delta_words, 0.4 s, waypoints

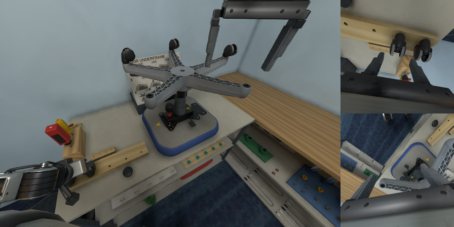R 145 89 253, 0 100 0, -98 0 17, 110. L -374 494 184, -24 85 47, -89 0 -45, 63. Base. Head 10 44. Camera 614, 0 69 72, 100 0 0

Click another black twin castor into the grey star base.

R right 0 L left 13 down 62 away 27 tipaway 1 ccw 1 B500500500 E500500
